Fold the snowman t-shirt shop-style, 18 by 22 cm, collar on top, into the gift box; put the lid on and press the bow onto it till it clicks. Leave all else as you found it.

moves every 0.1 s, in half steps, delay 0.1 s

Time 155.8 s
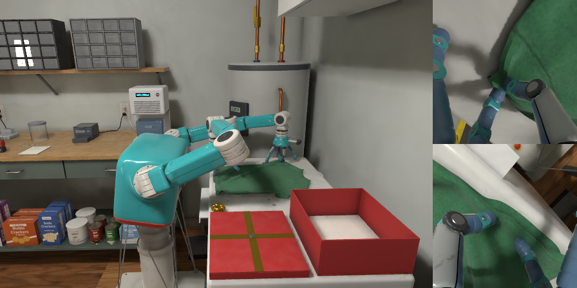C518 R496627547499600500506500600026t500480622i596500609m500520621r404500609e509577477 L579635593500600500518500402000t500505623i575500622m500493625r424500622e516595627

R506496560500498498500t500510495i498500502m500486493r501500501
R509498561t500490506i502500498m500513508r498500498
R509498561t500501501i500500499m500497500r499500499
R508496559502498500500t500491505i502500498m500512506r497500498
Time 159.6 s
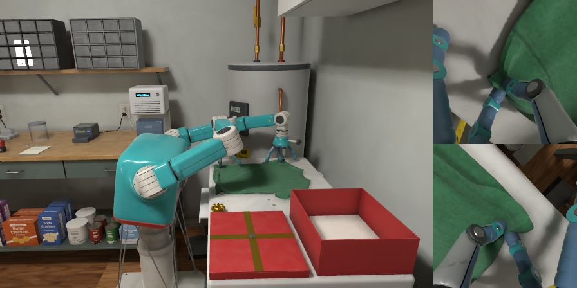C518 R501635581500600501504499600000t500492625i593500611m500506627r404500608e508582508 L579635593500600500518500402000t500505623i575500622m500493625r424500622e516596627

Rt500533474i499500500m500461456r505500504
Rt500539461i497500503m500457435r505500504
Ri496500503m500455437r505500504
Rt500536463i496500503m500454438r505500504
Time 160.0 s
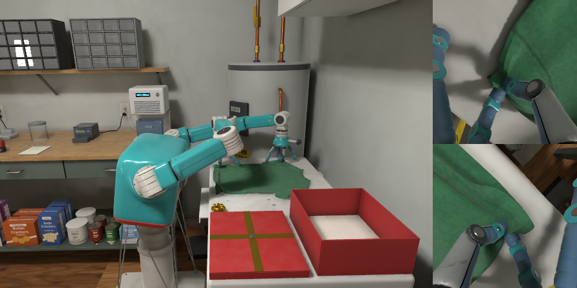C518 R501635580500600501504499600000t500495623i589500615m500508625r409500612e508582508 L579635593500600500518500402000t500505623i575500622m500493625r424500622e516596627

Rr505500504
Ri496500502r506500504
Ri498500502r506500504 L500496500
R498496498500500500500i498500501r506500503 L500488498502502500500
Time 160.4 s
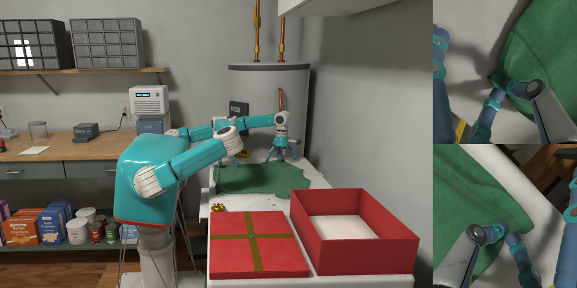C518 R501635580500600501504499600000t500495623i585500618m500508625r415500617e508582508 L579635593500600500518500402000t500505623i575500622m500493625r424500622e516596627

R498486496502500500500i496500502r506500503 L499478494502504498500
R497474494506500499500r506500503 L499466490500506496500
R497466492508500499500i496500502r505500503 L497462486500506496500
R499468488510500501500i496500502r504500502 L498464482500506496500
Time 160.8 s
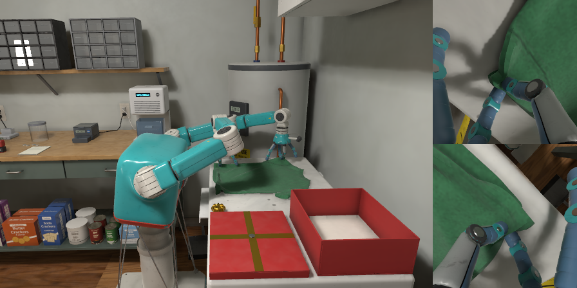C518 R501631579500600505504495600000t500495623i581500620m500508625r422500621e508581505 L579629591502600500515500401000t500505623i575500622m500493625r424500622e516592624

R499474488510500501500i496500502 L498468482499506494500
R497480488 L498476484
R497486492504500500500i497500501 L499482490502502498500
R498492496 L499490494
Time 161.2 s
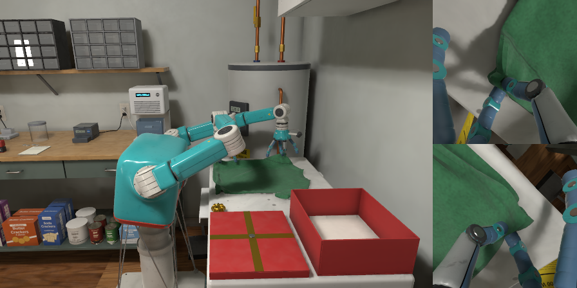C518 R501627577500600510504490599000t500495623i577500621m500508625r424500622e509579500 L579624588505600500512499401000t500505623i575500622m500493625r424500622e515590621

hold
L498496500
hold
hold
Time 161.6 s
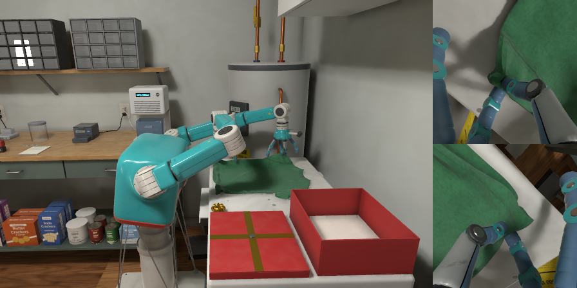C518 R501627577500599510504490599000t500495623i575500622m500508625r425500622e509579500 L579624588505600500512500401000t500505623i575500622m500493625r424500622e515589620

L498498500
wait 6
R500490496502500500500e499494490 L499488492500502498500
R499484490506500499500e500490480 L498478482500504496500
R498478484508500499500 L497470470499504494500
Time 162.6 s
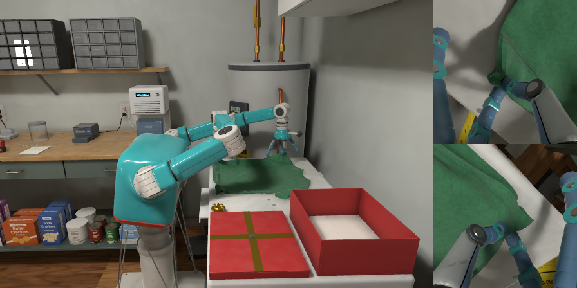C518 R501626577500599511504489599000t500495623i575500622m500508625r425500622e509578498 L580623587506600500511500401000t500505623i575500622m500493625r424500622e514588619

R498476480510500501500 L498470464501504492500
R497478476510500501500 L500476460501504492500
R497482470510500501500 L499480456501506492500
R497486468510500499500 L497484454501506492500
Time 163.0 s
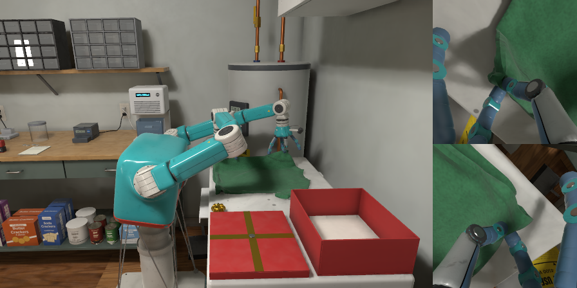C518 R501622572499598519504481598000t500496623i575500622m500508626r425500622e510578490 L580617579511599500508499400000t500505623i575500622m500493625r424500622e513586611

R496490466510500499500 L497488454501506492500
R498498464512500501500 L499498452499506494500
R498506464512500501500 L501508452500506496500
R498514466510500501500 L499514454502504496500
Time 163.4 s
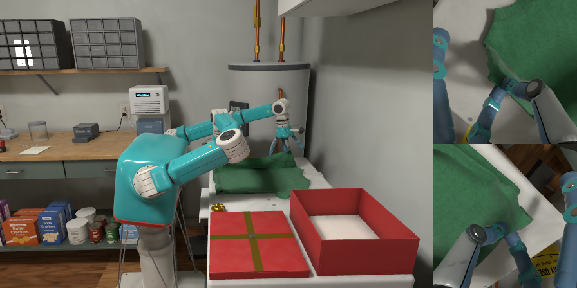C518 R501621565499596527505473596000t500496623i575500622m500508626r425500622e511581478 L580617569516599500503499400000t500505623i575500622m500493625r424500622e511586601

R499518470508500499500 L498518460502504496500
R499520476506500499500 L499524470
R500522480504500500500 L499528474500500498500
R498520486504500500500e499510474 L500524482
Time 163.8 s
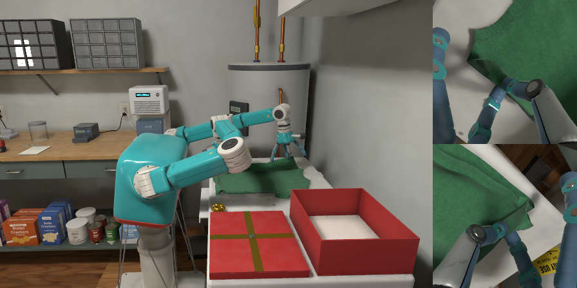C518 R501625559500595533505467594000t500496623i575500622m500508626r425500622e512585470 L580622561518598500501500400000t500505623i575500622m500493625r424500622e510589596

R497514490 L499516488500500498500
R497506494 L497506494
hold
hold
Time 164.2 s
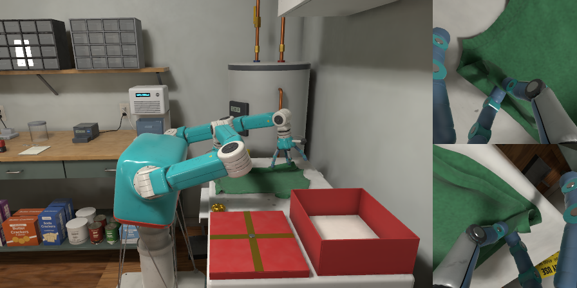C518 R501628557500594534504466594000t500496623i575500622m500508626r425500622e512586468 L580625558519598500501500400000t500505623i575500622m500493625r424500622e511590597

hold
hold
R497502494510500501500 L499500492498500498500
R497506486518500500500 L498504484
R498510482522500500500 L498508478498502496500
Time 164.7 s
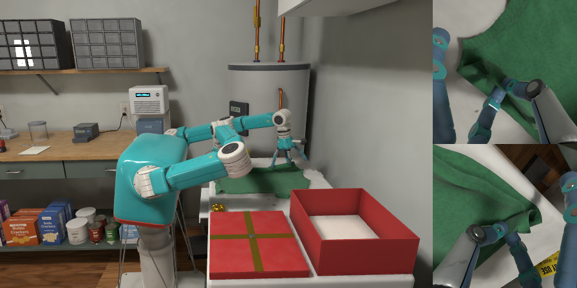C518 R501629556499592538505462592000t500496623i575500622m500508626r425500622e511588463 L580626558520598499501499400000t500505623i575500622m500493625r424500622e511590596

R498510484524500499500 L498508480498502496500
R498512484524500499500 L498508486496500496500
R498514484522500500500t500535464 L498510484
R499508490514500500500 L499504492498500498500
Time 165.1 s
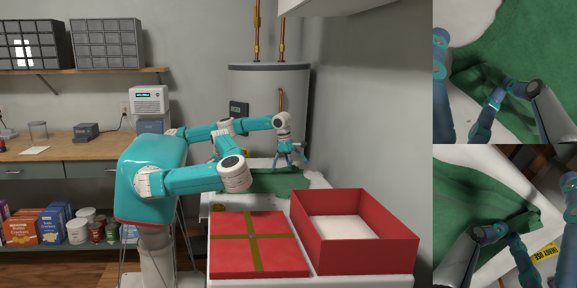C518 R501632553500584554505446584000t500496623i575500622m500508626r425500622e510596452 L580628553522598497501497400000t500505623i575500622m500493625r424500622e512592597

hold
hold
hold
R498498500t500535465m500454439 L498498500t500466466m500545440
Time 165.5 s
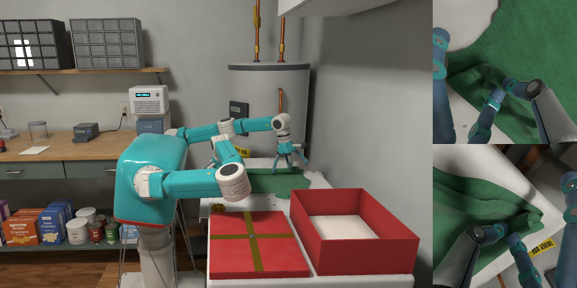C518 R501633552499582557505443582000t500496623i575500622m500508626r425500622e509597450 L580629553522597497501496400000t500505623i575500622m500493625r424500622e512592597

Rt500526477i505500498m500461458r495500498 Lt500474478i505500498m500538459r495500497
Rt500504493i512500494m500484485r486500492 Lt500496493i512500494m500514485r488500493
Rt500486500i516500491m500509497r485500490 Lt500513500i517500489m500490497r485500491
Rt500483501m500513498r486500490 Lt500516502i514500490m500487499r485500490
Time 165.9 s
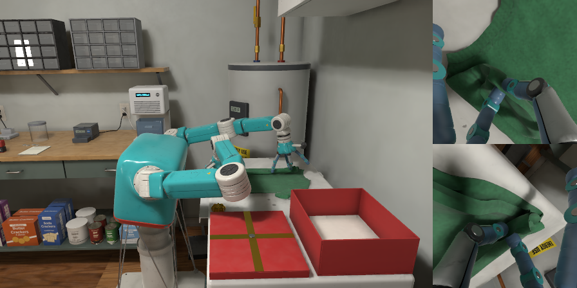C518 R501633552499582557505443582001t500493621i586500617m500507622r414500616e509597450 L580629553522597497501496400002t500508620i586500617m500492621r415500617e512592597

Rt500482503i509500493m500516501 Lt500517503i510500492m500484501r489500492
Rt500493501i506500495m500509501 Lt500507501i506500495m500491501
Rt500499500i505500496m500503501r497500498 Lt500501500m500497501
Rm500499500 Lt500498500
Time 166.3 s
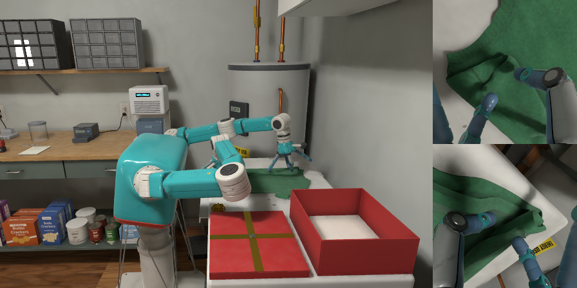C518 R501633552499582557505443582028t500479623i595500610m500521623r405500609e509597450 L580629553522597497501496400030t500522623i596500609m500479623r404500609e512592597

Rt500506498i499500500m500492497r501500501
Rt500511495i496500503m500485493r505500504 Lm500501500
R498496500492500499500t500511495i494500505m500485493r505500504 L498498500
R498494500482500500500t500495502i502500498m500506503r498500498 L498500498496500498500
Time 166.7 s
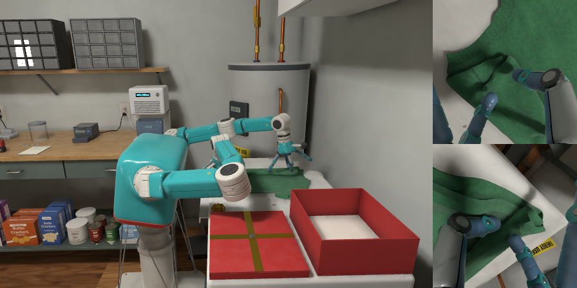C518 R501633552499583555505445583007t500488619i590500614m500509618r408500612e509597451 L580629553522597497501496400028t500520623i596500608m500479623r404500608e512592597

R498492498474500499500i507500494 L500500498492500501500
R499496494468500499500t500492504 L500500496488502503500
R499498490464500500500 L497500490486502503500
R497498488464500500500 L497500490484502504500
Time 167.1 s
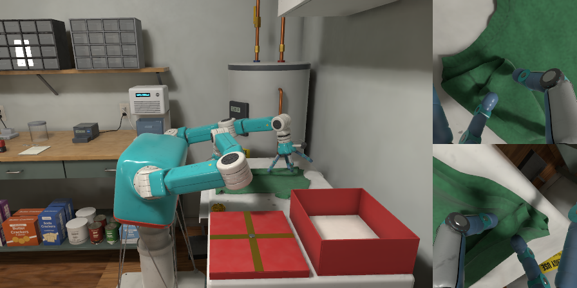C518 R501633550500594535505465594025t500480623i595500610m500519623r404500609e511589460 L580630551521597489500489401027t500520623i596500608m500479623r404500608e513593601

R496498484470500499500i501500499 L497500486486502503500
R498498482478500500500 L498498484490502503500
R500498480482500500500 L498496482490502501500
R500498478482500500500 L496496480490500501500
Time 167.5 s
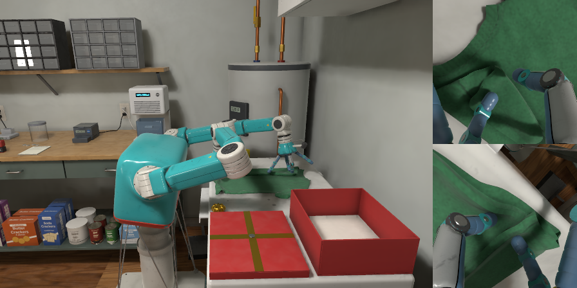C518 R501633546500599517504483598026t500480623i595500610m500520623r404500608e511585466 L580630548518596480499480402027t500520623i596500608m500479623r404500608e513594601

R498498480482500500500i502500498 L496496484490500501500
R498498480482500500500 L497496486492502501500
R498496482488500499500e494486503 L495496490494502501500
R498494482494500501500 L493494493496500502500
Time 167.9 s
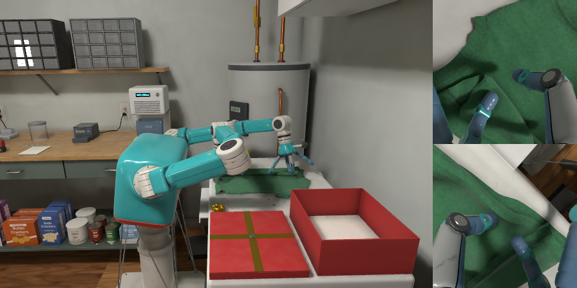C518 R501633542500600505505495600026t500480623i595500610m500520623r404500608e510582467 L579630545517595474498474403027t500520623i596500608m500479623r404500608e514595601

R500490482496500500500 L491488493498500502500
R500486482 L487484493498500502500
R500482484498500498500 L485482496
R502480486496500498500 L486480498498500502500
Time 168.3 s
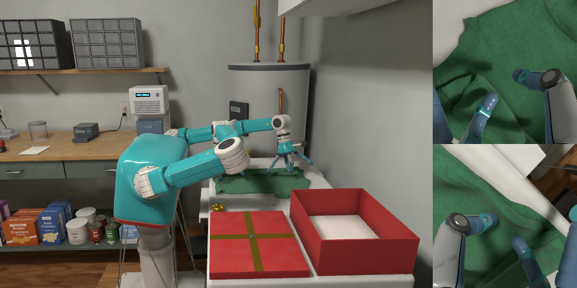C518 R501631538500600503505497600026t500480623i595500610m500520623r404500608e509581464 L577628543516595473499473404027t500520623i596500608m500479623r404500608e513594601

R503480488 L486480498
R503482488498500500500 L486482500498502502500
R501484490 L488484499
R501488494498500500500 L490486499498500500500
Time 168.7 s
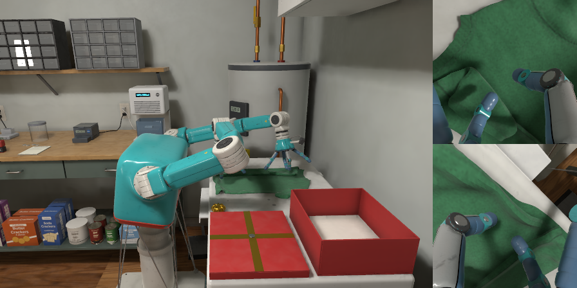C518 R502627535500600501504499600026t500480623i595500610m500520623r404500608e508580463 L575624543514595472499471404027t500520623i596500608m500479623r404500608e513592603

R500492498
hold
L498498500
hold
hold
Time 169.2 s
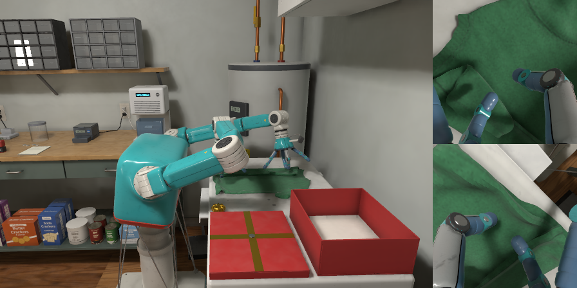C518 R502626535500600500505500600026t500480623i595500610m500520623r404500608e508579463 L574624543514595471499471404027t500520623i596500608m500479623r404500608e514592604

B500500499
B500500492
B500500482
B500500478
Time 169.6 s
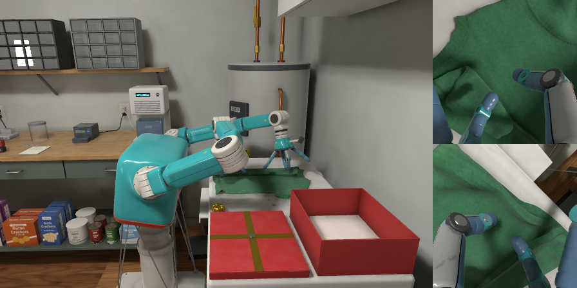C518 R502627533500600500507500600026t500480623i595500610m500520623r404500608e506579461 L574624540514595471497471404027t500520623i596500608m500479623r404500608e515592603

B500499486
hold
hold
hold
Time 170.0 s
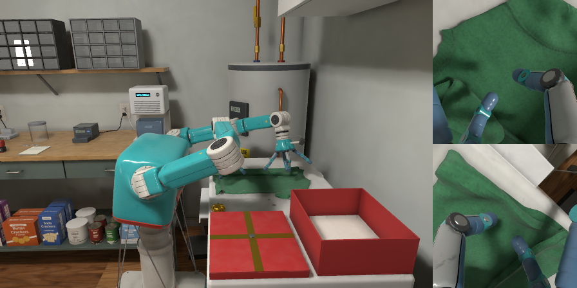C518 R501627532500600500509500600026t500480623i595500610m500520623r404500608e503579459 L573624536513595470495471404027t500520623i596500608m500479623r404500608e516592601

B500500500
Le498490500
hold
Le494484505
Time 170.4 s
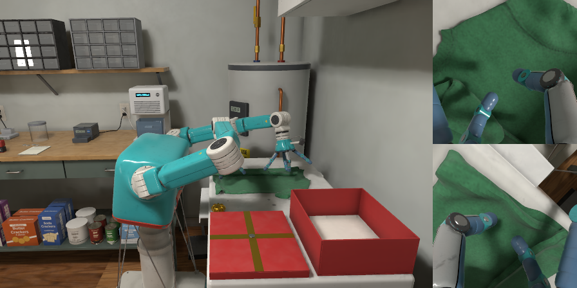C518 R501626532500600500509500600026t500480623i595500610m500520623r404500608e503579459 L574624536513595470495471404027t500520623i596500608m500479623r404500608e516591601

Le494478501
R502492484500498500500 L491490511502500502500
R506484463 L479482526506498501500
R516478440500496500500 L467476544510498503500
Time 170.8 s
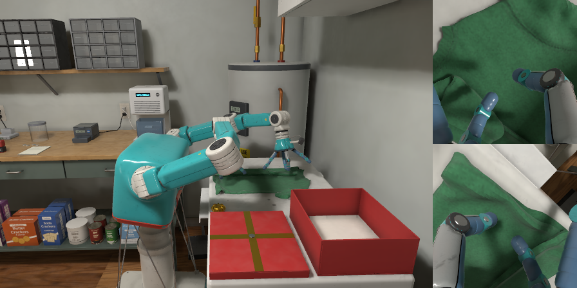C518 R502625528500600500508500600026t500480623i595500610m500520623r404500608e502580456 L572622539512595472495473404027t500520623i596500608m500479623r404500608e515586604

R524472423500492500500 L456470555513498507500
R531472418500492498500 L447468554515496506500
R536472426500492498500 L443472548515496506500
R542476437498492500500 L442480540515496508500
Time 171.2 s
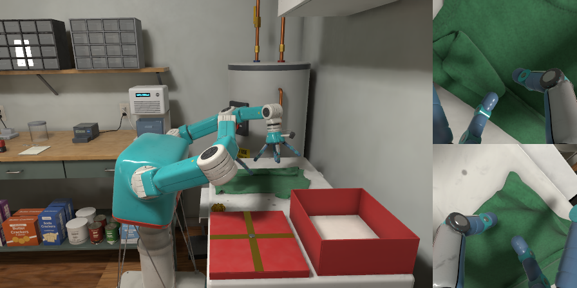C518 R509620512500600501503499600026t500480623i595500610m500520623r404500608e496582442 L561617550509598483499483402027t500520623i596500608m500479623r404500608e514580617

R547480447498492500500 L439486531515498508500
R556486456 L436490519513498507500e487476526
R562488463e497504494 L431494511509500505500
R571488470e498490504 L424496508508500503500
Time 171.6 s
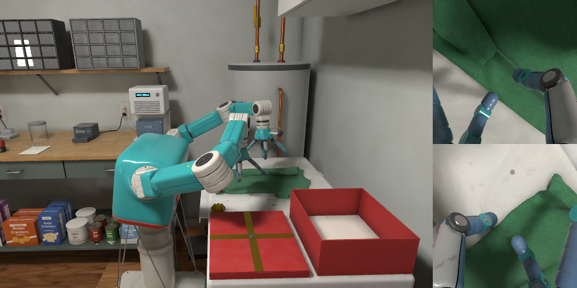C518 R521617502499600500499500600026t500480623i595500610m500520623r404500608e494584438 L547615555504600492500492400027t500520623i596500608m500479623r404500608e512575623

R580488475e503486514 L420498507508500503500
R586492477e514498521 L418498505507500505500
R588492480e523504530 L420498505507500505500
R585496489e524498538 L424498500506500503500
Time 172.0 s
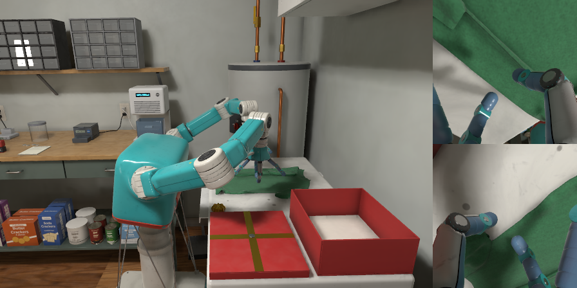C518 R540615497499600500499500600026t500480623i595500610m500520623r404500608e497583443 L530615557502600497501497400027t500520623i596500608m500479623r404500608e509571627

R580496497e523490546 L427498496506500503500
R579500506e528498553 L426500482
R580508514e535510563 L425506462
R579514520e534514571 L431512441
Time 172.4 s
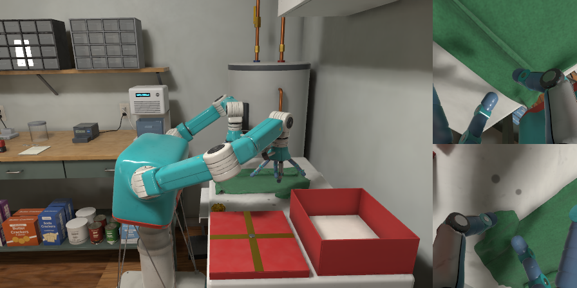C518 R558616498499600500499500600026t500480623i595500610m500520623r404500608e503583455 L514616553501600500501500400027t500520623i596500608m500479623r404500608e507567625

R573518522e532514577 L438514428
R561518522 L450516425
R549518521 L466518425
R540520518 L478520424
